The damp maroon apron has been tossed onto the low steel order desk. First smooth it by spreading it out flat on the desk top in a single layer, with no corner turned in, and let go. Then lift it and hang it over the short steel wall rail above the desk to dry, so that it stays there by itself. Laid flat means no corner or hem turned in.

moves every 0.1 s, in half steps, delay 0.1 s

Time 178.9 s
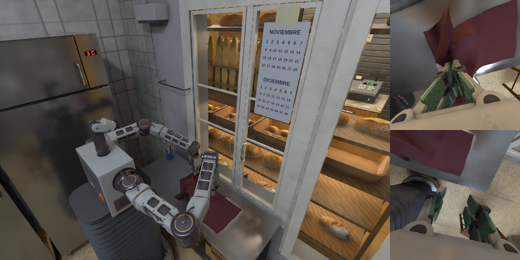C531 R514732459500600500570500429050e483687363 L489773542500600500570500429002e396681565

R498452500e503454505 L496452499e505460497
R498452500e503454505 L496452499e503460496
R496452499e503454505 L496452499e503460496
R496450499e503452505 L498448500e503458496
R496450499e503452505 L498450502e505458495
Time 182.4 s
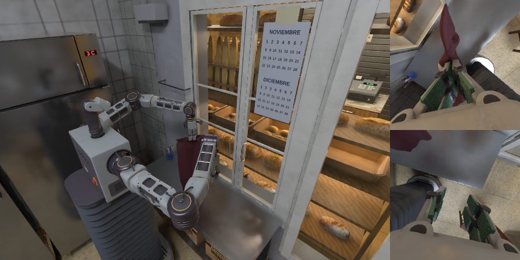C531 R514708459500600500570500429050e483661363 L485699550501600500519500402002e386635570

L478390529508534499500
L473394530510532498500e478458497
L472396536513532496500e474454496
L470398538515532496500e474460498
L468400542515532496500e474464500
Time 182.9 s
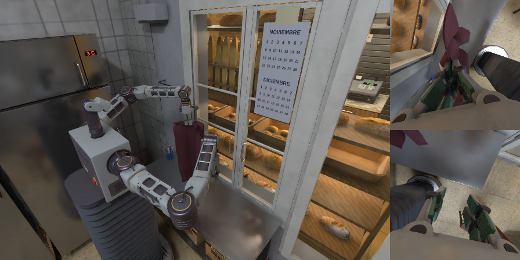C531 R514708459500600500570500429050e483661363 L480671559505599509489509401002e378623571

L468400542515530496500e472466500
L468400542515530496500e472468498
L470398540515532496500e474470496
L468396540515532496500e472470496
L468396542517530496500e473470494
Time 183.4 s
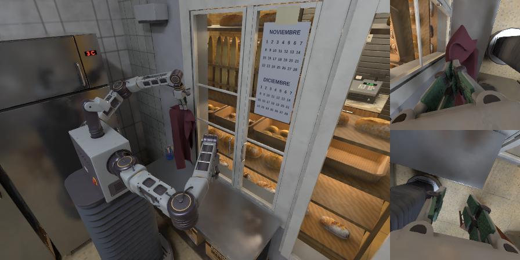C531 R514708459500600500570500429050e483661363 L472643571514597520460524412002e366612572

L465398543517528494500e470472496
L465400545517524492500e468476497
L465402547520518489500e466476499
L462404551522514487500e462478500
L462408553522510485500e459480502
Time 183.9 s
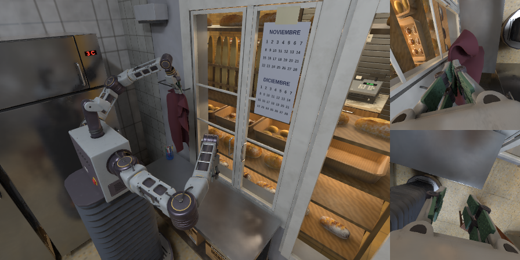C531 R514708459500600500570500429050e483661363 L465620581525592531446539425002e358606572

L460408555523506483500e457482502
L459408557525502481500e455484501
L457410556525502481500e457486502
L457408558525502479500e457488504
L457406558525500479500e457490502
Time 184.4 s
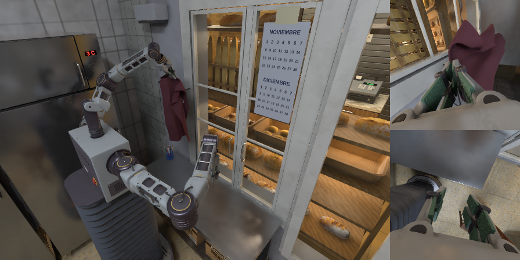C531 R514708459500600500570500429050e483661363 L455597596539579547451562438002e345601573

L457408558525500479500e461492502
L459410557525502479500e465496503
L459410557525502479500e467498505
L457408556525502479500e469500504
L457408556525500479500e471500504
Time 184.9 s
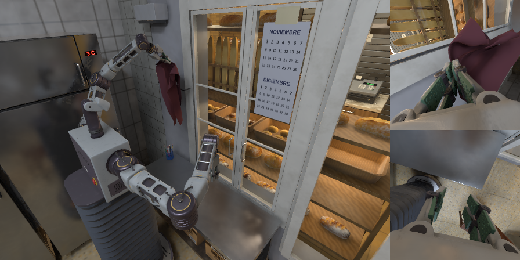C531 R514708459500600500570500429050e483661363 L445574611552558562463581455002e334600574

L457410556525500479500e475502504
L460414551523502481500e479502503
L463426547521502483500e483504504
L470438538516500486500e490504502
L478452527514500488500e495502503
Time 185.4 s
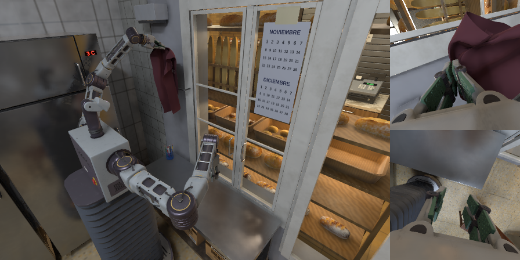C531 R514708459500600500570500429050e483661363 L436552625561535571478594473002e327600574

L483466518509500491500
L488480510507500495500
L492488503
hold
hold
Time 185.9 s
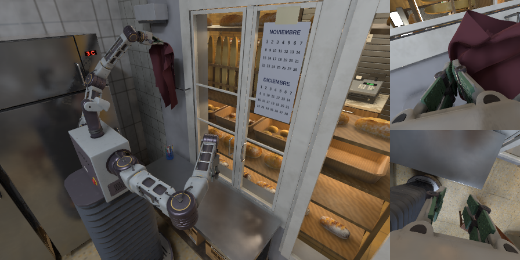C531 R514708459500600500570500429050e483661363 L434547628562529572481596477002e326600575

L496498499
hold
hold
hold
L494498499
